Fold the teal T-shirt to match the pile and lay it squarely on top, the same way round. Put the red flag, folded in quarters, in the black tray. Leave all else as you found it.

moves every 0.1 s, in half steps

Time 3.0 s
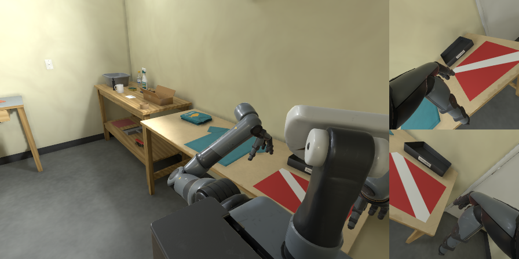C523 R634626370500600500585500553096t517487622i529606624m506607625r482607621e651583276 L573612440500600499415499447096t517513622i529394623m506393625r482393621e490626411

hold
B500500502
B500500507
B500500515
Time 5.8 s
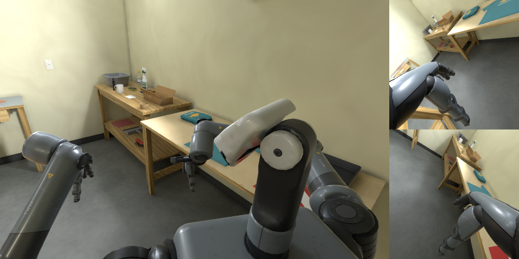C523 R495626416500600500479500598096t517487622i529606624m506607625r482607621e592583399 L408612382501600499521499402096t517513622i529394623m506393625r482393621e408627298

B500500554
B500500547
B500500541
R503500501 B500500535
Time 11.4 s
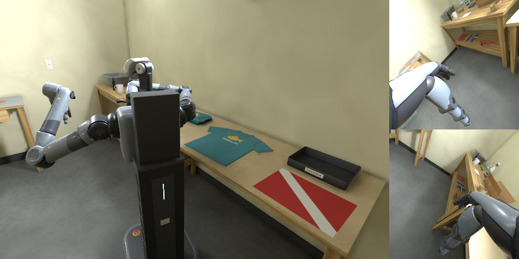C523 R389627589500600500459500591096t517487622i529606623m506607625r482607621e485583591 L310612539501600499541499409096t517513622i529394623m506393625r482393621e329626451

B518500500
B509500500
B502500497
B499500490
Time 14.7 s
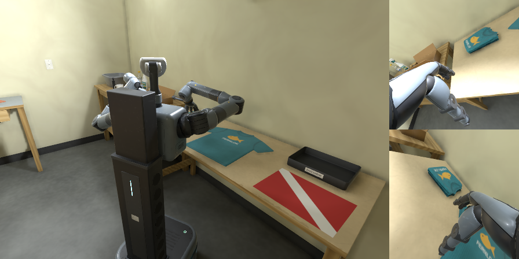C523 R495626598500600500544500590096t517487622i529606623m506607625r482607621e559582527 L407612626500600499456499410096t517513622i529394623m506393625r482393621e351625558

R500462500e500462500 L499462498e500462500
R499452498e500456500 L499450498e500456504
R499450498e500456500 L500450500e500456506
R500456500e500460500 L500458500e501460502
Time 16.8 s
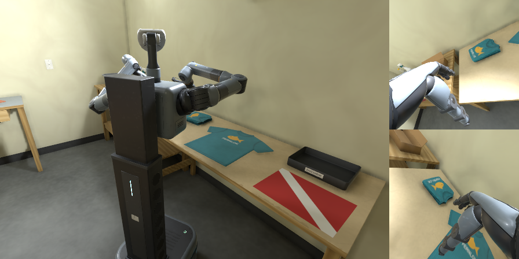C523 R496596598500600500545500589096t517487622i529606623m506607625r482607621e560553526 L408582627500600499455499411096t517513622i529394623m506393625r482393621e352596559

L504500499 B502500470
R504500499 B503500461
L504498500 B503500454
R504500499 B503500446
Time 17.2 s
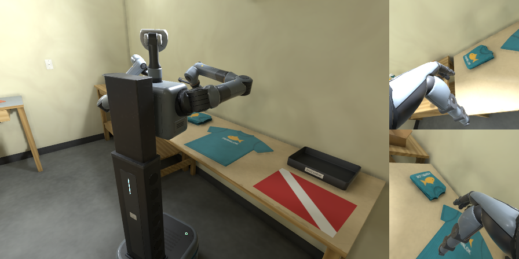C523 R510597593500600500555500584096t517487622i529606623m506607625r482607621e565553514 L425582631500600499445499416096t517513622i529394623m506393625r482393621e362596570

B504500440
L501500497 B505500433
L504500499 B505500429
B505500425
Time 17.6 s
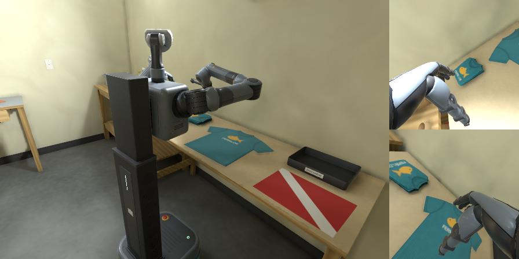C523 R532597580500600500570500571096t517487622i529606623m506607625r482607621e570553492 L457582634500600499430499429096t517513622i529394623m506393625r482393621e383596587

B505500421
B505500419
B506499418
B506499419
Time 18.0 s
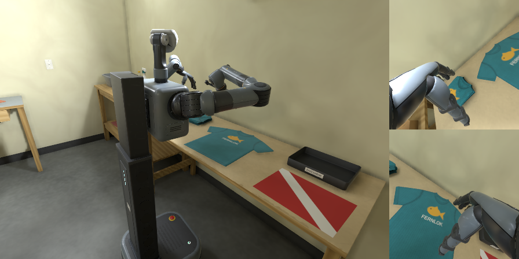C523 R554596559500600500585500552096t517487622i529606623m506607625r482607621e570553464 L495582630500600499415499448096t517513622i529394623m506393625r482393621e412596602

B505500421
B505500424
B505500428
B505500433
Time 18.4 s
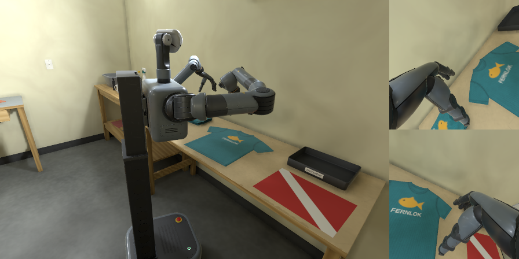C523 R571596534500600500595500531096t517487622i529606623m506607625r482607621e564553438 L530582617499600499405499469096t517513622i529394623m506393625r482393621e442596609

B504500439
B504500446
B503500454
L496498501 B503500462
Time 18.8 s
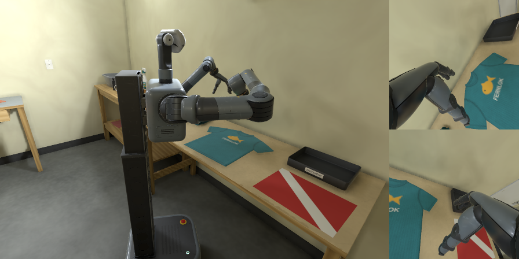C523 R579597514500600500599500515096t517487622i529606623m506607625r482607621e556553420 L552582602499600499401499485096t517513622i529394623m506393625r482393621e465596610

B502500471
B501500480
R499500503 B501500490
R497498503 L497500503
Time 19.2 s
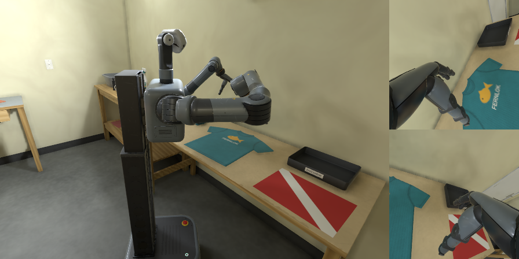C523 R581597505500600500600500508096t517487622i529606623m506607625r482607621e552553414 L560582596499600500400499492096t517513622i529394623m506393625r482393621e474596609

hold
hold
R500500500
hold
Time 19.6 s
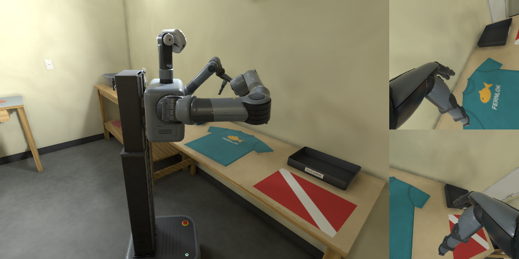C523 R581596506500600500600500508096t517487622i529606623m506607625r482607621e553553414 L560582596499600499400499492096t517513622i529394623m506393625r482393621e473596609

hold
R490510502500506500500t500502501i500498501m500497500r500497500 L514514497500506500500t500498501i500502501m500503500r500503500
R476524505500514500500t500508502i499492501m500492500r501492500 L529532493500514500500t500492502i499508501m500508500r501508500
R467536509500522500500t500511501i499489501m500488500r501488500 L546546491500522500500t500489501i499511501m500512500r501512500
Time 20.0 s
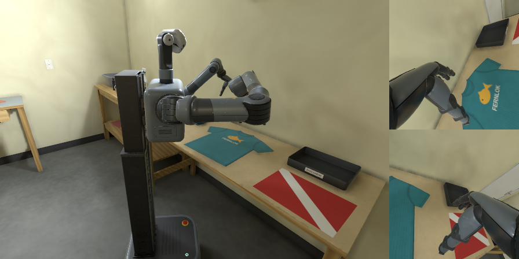C523 R579599506500600500600500503096t517490623i529603624m506604625r482603621e553553416 L563585595499600499400499497096t517510623i529397624m506396625r482397621e474597608

R461542509500526500500t500511501i499488500m500488500r501488500 L556556489500526500500t500489501i499512500m500512500r501512500
R457546511500528500500t500512500i499489500m500488500r501488500 L559562485499528498500t500488500i499511500m500512500r501512500
R454546509500528500500t500503500i500499500m500499500r501494500e508510546 L561564485499530498500t500497500i500501500m500501500r501506500
R454546509500528500500t500511501i500495501m500497500r500494500e505490550 L561562485501530497500t500489501i500505501m500503500r501506500
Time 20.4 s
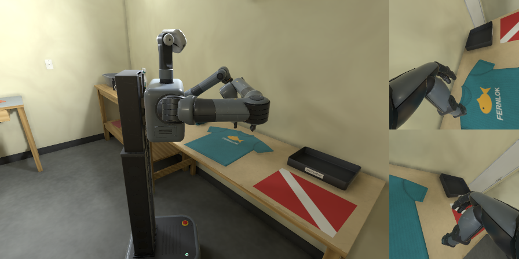C523 R569609509500600500598500482070t517503624i527589625m506590625r484589621e555556424 L576599592499600499402499518070t517497624i527411625m506410625r484411621e478599607

R456546509500528500500t500502500i500498500m500498500r500498500e502474553 L559562485501528497500t500498500i500502500m500502500r500502500
R456546509498528501500t500503500i500496500m500495500r500497500e500480556 L559562485500528500500t500497500i500504500m500505500r500503500
R456546509498530501500t500501499i500498499m500495500e498484561 L561562485500528500500t500499499i500502499m500505500
R456546509500530500500t500509500i500496500e495482562 L561562485499528498500t500491500i500504500m500503500
